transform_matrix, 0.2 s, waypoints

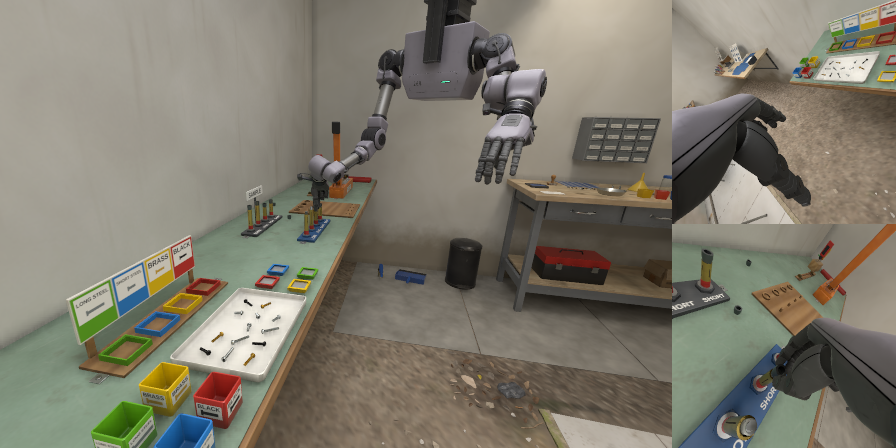R 399 -345 93, 1 0 -100, -73 -68 -1, 11, tips 15 34 124, 22 62 125, 5 59 124, -12 43 55, -28 40 51. L 593 425 353, 0 0 -100, -100 0 0, 96, tips 15 12 123, 26 -105 124, 5 -106 125, -16 -106 122, -40 -102 103. Base. Camera 1387 642 464, -72 -63 -31, -66 75 2
right matrix: 0.679 -0.734 0.013 0.399 -0.734 -0.680 -0.001 -0.345 0.009 -0.009 -1.000 0.093; gripper: 0.011; thumb: 0.015 0.034 0.124; index: 0.022 0.062 0.125; middle: 0.005 0.059 0.124; ring: -0.012 0.043 0.055; little: -0.028 0.040 0.051
left matrix: 0.000 -1.000 0.001 0.593 -1.000 0.000 0.000 0.425 0.000 -0.001 -1.000 0.353; gripper: 0.096; thumb: 0.015 0.012 0.123; index: 0.026 -0.105 0.124; middle: 0.005 -0.106 0.125; ring: -0.016 -0.106 0.122; little: -0.040 -0.102 0.103
base: 0.000 0.000 0.000

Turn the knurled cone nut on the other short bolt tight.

right matrix: 0.581 -0.814 -0.006 0.398 -0.814 -0.581 0.002 -0.345 -0.005 0.003 -1.000 0.093; gripper: 0.000; thumb: 0.017 0.045 0.121; index: 0.021 0.054 0.123; middle: 0.005 0.057 0.124; ring: -0.012 0.042 0.056; little: -0.027 0.040 0.051
left matrix: 0.000 -1.000 0.000 0.592 -1.000 0.000 0.000 0.425 0.000 0.000 -1.000 0.353
